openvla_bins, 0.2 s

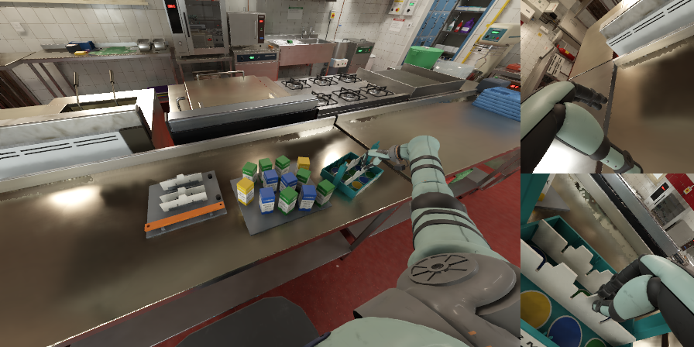R 453 -30 755, -13 64 76, -57 -67 47, 0, tips 13 33 104, 18 44 106, 3 45 104. L -618 88 215, -3 71 71, 88 35 -32, 81, tips 13 10 103, 18 -89 104, 3 -90 105. Base. Head -22 41. Camera 567, 3 -71 -71

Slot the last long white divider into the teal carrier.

128 129 129 128 128 128 1 128 128 128 128 128 128 128 128 128 128 128 128 128 128 128 255 128 128 128 128 128 128 128 128 128 128 128 128 128 128
